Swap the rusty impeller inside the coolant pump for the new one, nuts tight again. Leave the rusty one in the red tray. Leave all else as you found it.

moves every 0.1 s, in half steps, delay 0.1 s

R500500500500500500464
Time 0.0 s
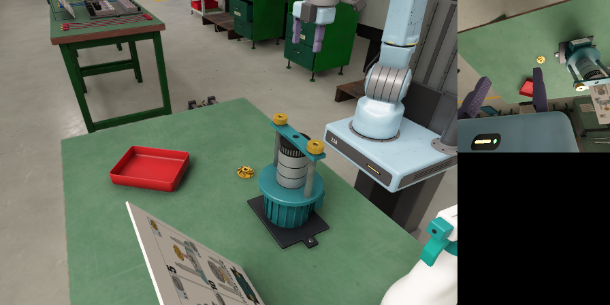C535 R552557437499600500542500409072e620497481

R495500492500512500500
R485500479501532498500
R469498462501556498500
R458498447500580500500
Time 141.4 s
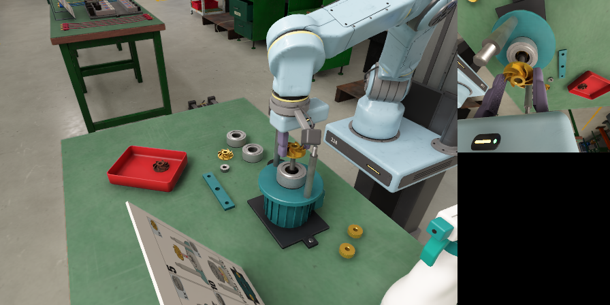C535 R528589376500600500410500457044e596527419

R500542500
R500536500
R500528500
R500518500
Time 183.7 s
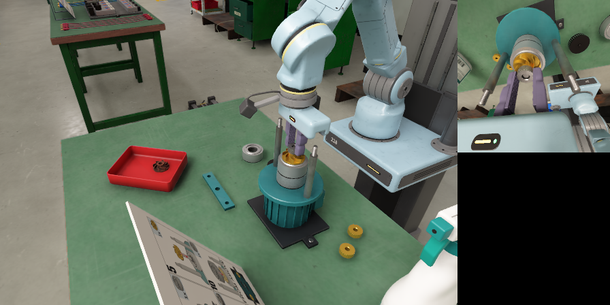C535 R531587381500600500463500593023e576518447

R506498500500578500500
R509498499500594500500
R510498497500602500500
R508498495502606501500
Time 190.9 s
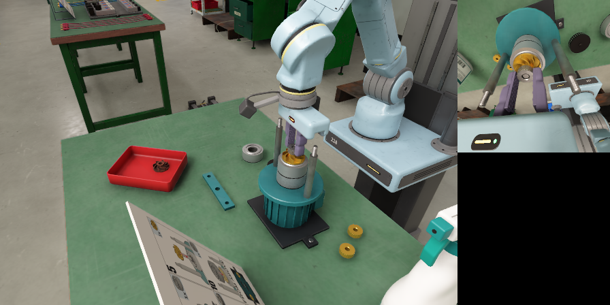C535 R531587381500600500462500593023e576518447

hold
hold
R503498499500532500500
R506498500500564500500
R509498499500586500500
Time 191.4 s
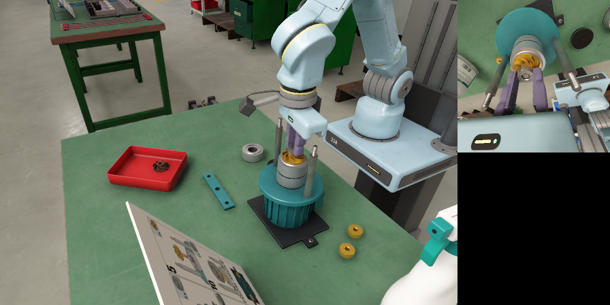C535 R532587381500600500478500597023e576518447

R509498499502598501500
R510498497502606501500
R508498495502606501500
R507498492502604501500
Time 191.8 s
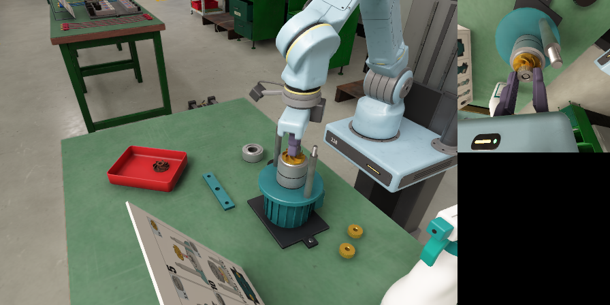C535 R534587381500600500548500588023e581517445

R505498491502604501500
R504498489502606501500
R502498488502608501500
R501498487502608501500
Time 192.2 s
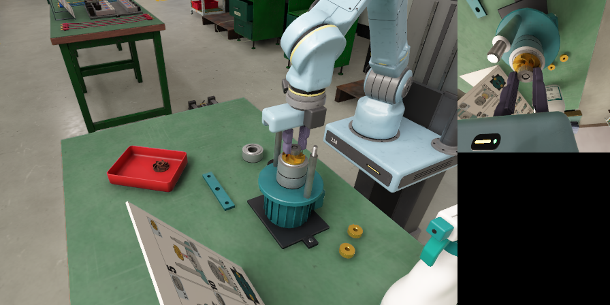C535 R535587379500600500596500529023e585516441

R498498489500610500500e522506472
R496498488500610500500
R494498489500610500500
R491498490502610501500
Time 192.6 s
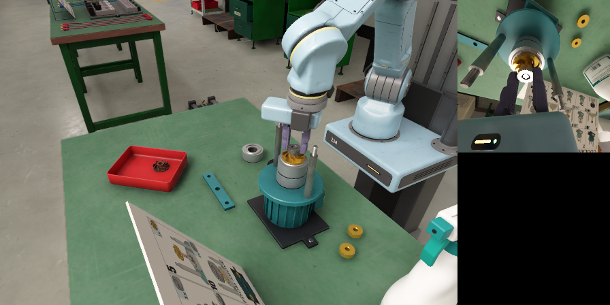C535 R535587377500600500586500449023e589517435

R490498492502612501500
R488498493499614502500
R486498497499614502500
R485498499502614501500
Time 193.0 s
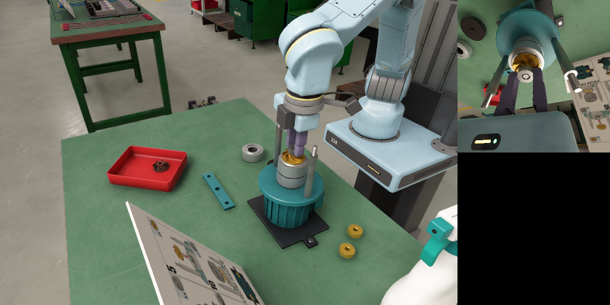C535 R533587375500600500520500402023e591520430

R487498501502616501500
R486498503502616501500
R487498506502612501500
R489498506502614501500
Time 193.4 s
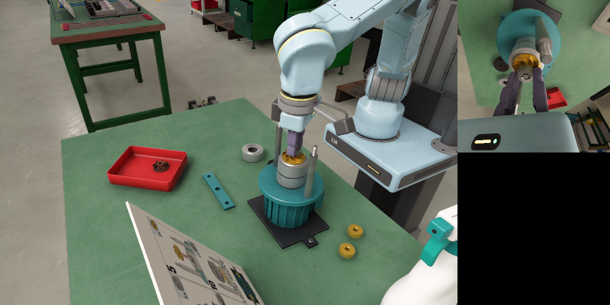C535 R531587376500600500439500421023e594522425

R492498510502614501500e522514472
R494498510502616501500e524514471
R496498511500614500500e523516473
R498498512500614500500e523516473
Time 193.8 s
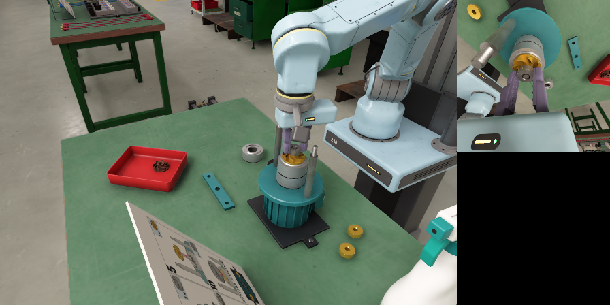C535 R530587378500600500400500494023e598525420

R500498511502614501500
R502498511502612501500
R503498508500600500500
R504498506499578502500
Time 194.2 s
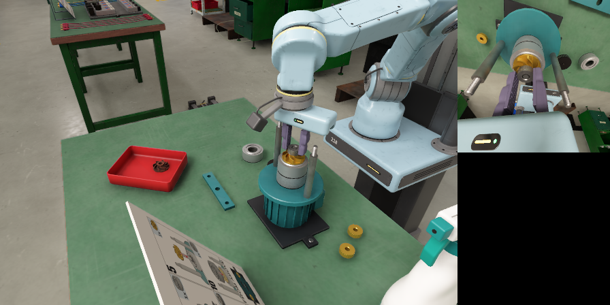C535 R530587380501600500427500569024e603529414

R502500505500544500500
R501500503500516500500
hold
hold
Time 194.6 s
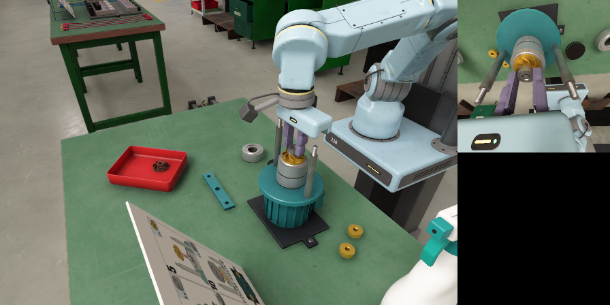C535 R531587380500600499448501585023e606531411

R502498501502524501500
R506498502502548501500
R507498503500558500500
R508498501500554500500
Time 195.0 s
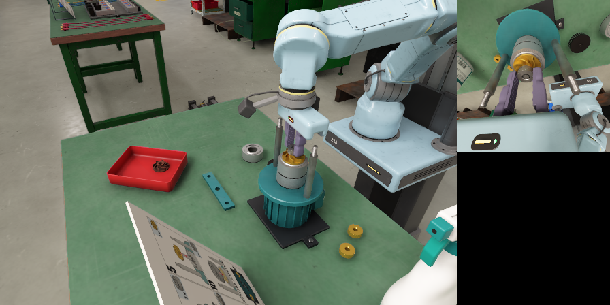C535 R531587381500600500468500595023e607532409

R504498500500532500500
R503498499500512500500
hold
R500498500
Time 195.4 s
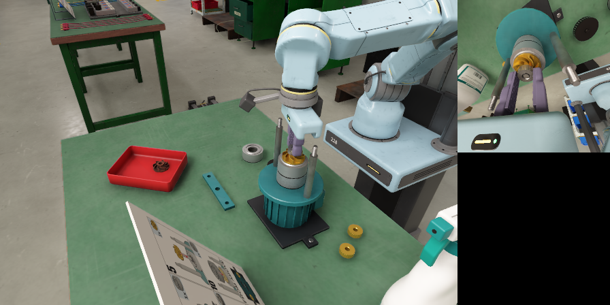C535 R532587381500600500487500599023e609534407

R500498500500502500510
R500498500500502500508
hold
R501500498
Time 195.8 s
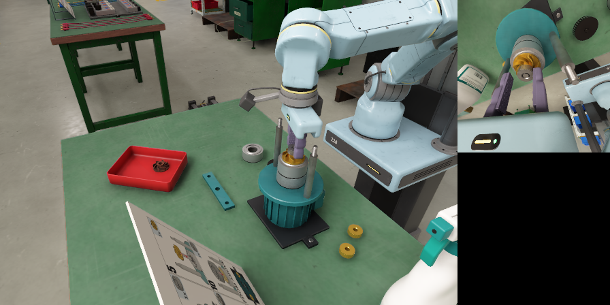C535 R532587381500600500488500599031e609534407

hold
hold
R500484500
R499464504498498499500
R496434511498494499500
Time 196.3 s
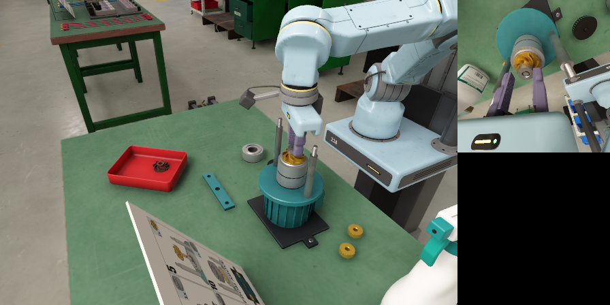C535 R532585381500600500488500599031e609534407

R492414521500488500535
R484424535500476500500
R476450551500460500500
R466484572500442500500
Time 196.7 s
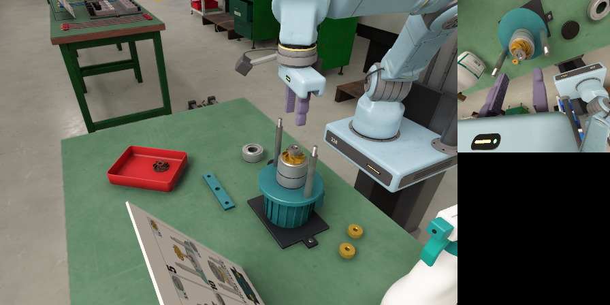C535 R530569387500600500474500597047e606527415

R462514588500428500500
R461540590500420500500
R461558584500416500500
R467572573500418500500
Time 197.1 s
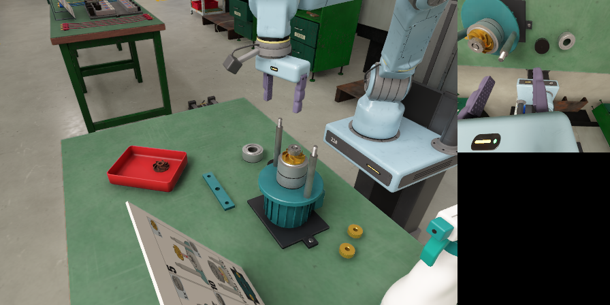C535 R521574405500600500427500569066e601519426

R470582566500422500500
R473588560500424500500
R474590556500424500500
R477592555500426500500
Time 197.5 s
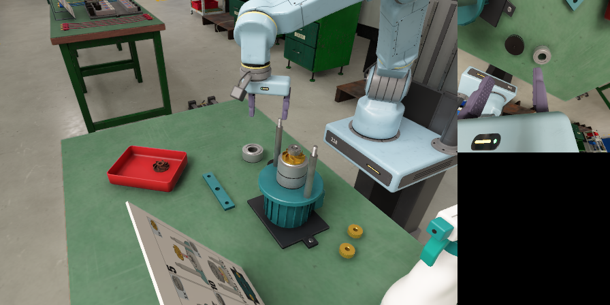C535 R515592419500600500401500516066e593517433

R477594553500428500500
R480596546500438500500
R484594537500450500500
R491578522500470500500
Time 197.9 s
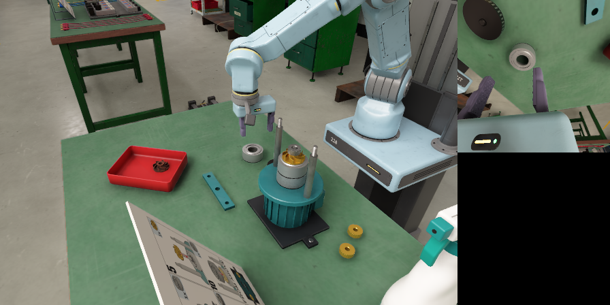C535 R510613430500600500406500467066e582520437

R496558511500486500500
R499530504
hold
R500500500500500500500
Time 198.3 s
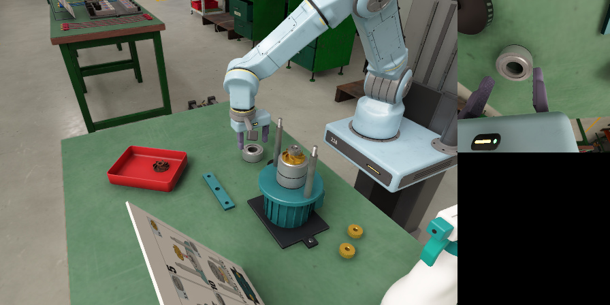C535 R509623432500600500410500457066e575524437

hold
R501502498
R501518498
R500534500
R503536503
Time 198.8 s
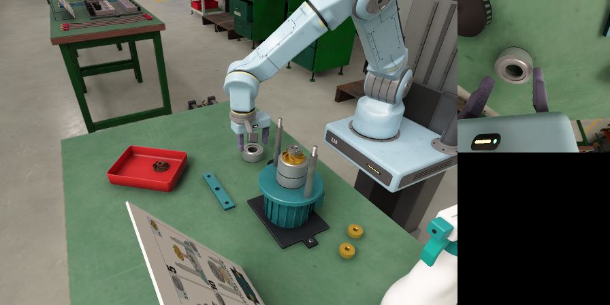C535 R509626432500600500410500457066e574525437

R506526502
R506514502
R502506501
hold
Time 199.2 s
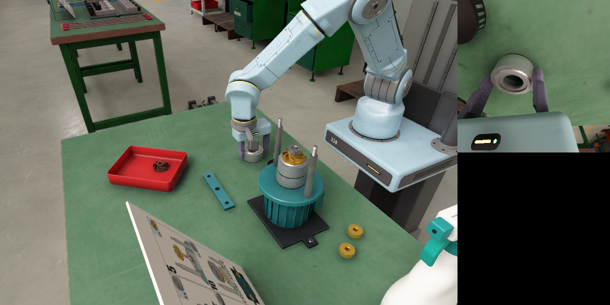C535 R510631433500600500410500457066e572527436

R500500500500500500460
R500500500500500500460
R500500500500500500460
R500500500500500500490
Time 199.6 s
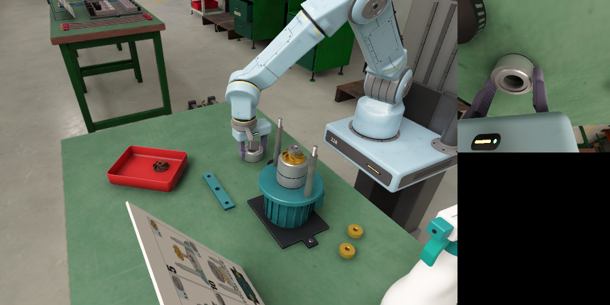C535 R510631433500600500410500457058e572527436

R500500500500500500490
R500500500500500500490
hold
hold
R500480500
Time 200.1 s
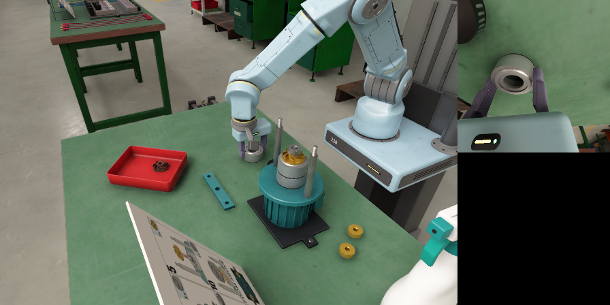C535 R510631433500600500410500457057e572527436

R501456498
R506426496
R510406491
R515398489
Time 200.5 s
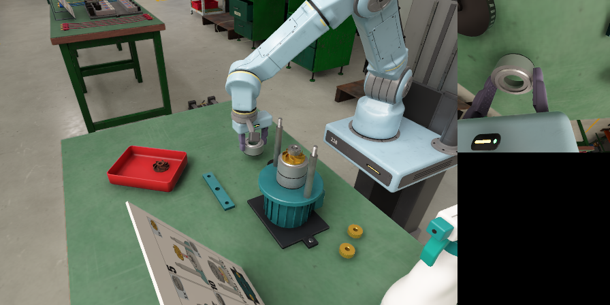C535 R510622432500600500410500457057e576523438

R520398486
R524400483
R525400480
R523402473
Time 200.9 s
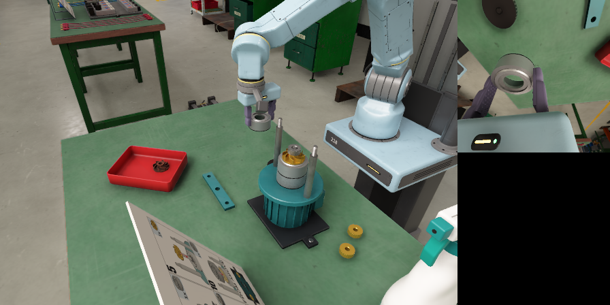C535 R514600429500600500410500457057e587514443

R523408464
R524416449
R523424434
R520440420e513508473
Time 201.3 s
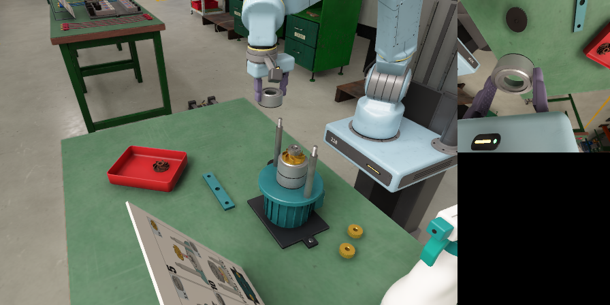C535 R520579422500600500409500458057e595509446

R516454408
R514472403
R510484401
R509498398
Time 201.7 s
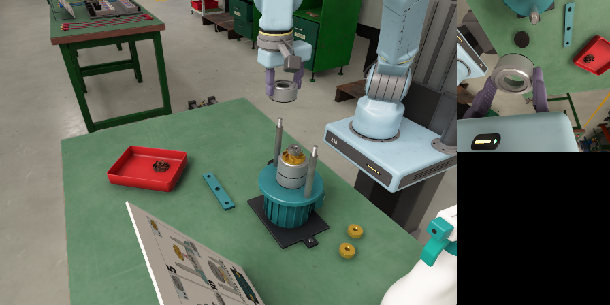C535 R524569402500600500409500458057e597512439

R507508400
R505528410
R505548427
R505554455
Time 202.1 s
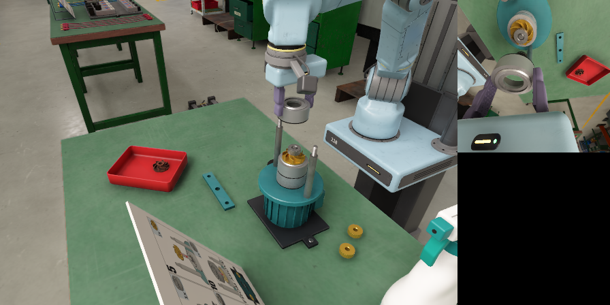C535 R526571381500600500409500458057e593521427

R501546481
R499526497
R500508500
hold
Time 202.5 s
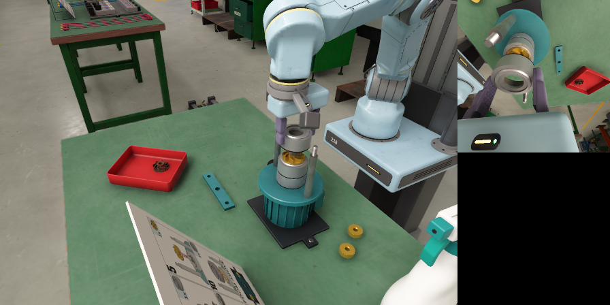C535 R526580375500600500410500457057e592525422

hold
R502514501501498498500
R502530501
R502538501
